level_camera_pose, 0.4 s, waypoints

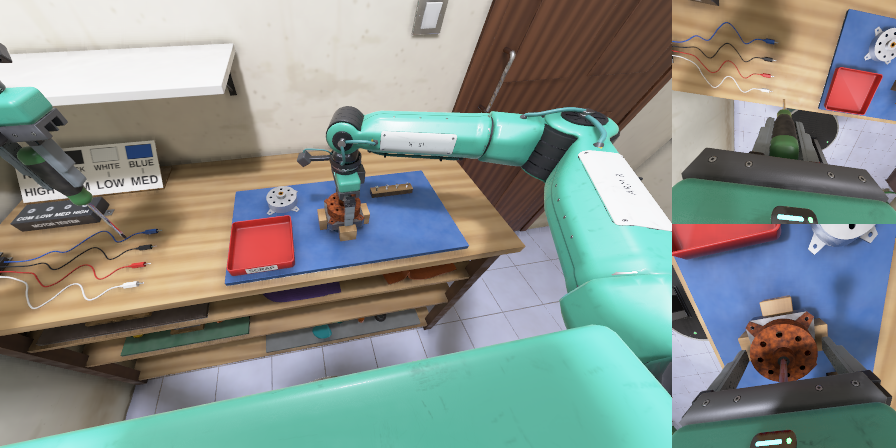R 22 464 454, 0 100 0, -18 0 98, 108. L -418 244 293, 0 100 0, 99 0 16, 29. Base. Head -10 50. Camera 545, 0 77 64, 100 0 0
R505616364500600500482500598108 L395561323500600500599500516029 B500500500 E500500

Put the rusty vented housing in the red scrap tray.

R505616364500600500483500599070 L395561323500600500599500516000
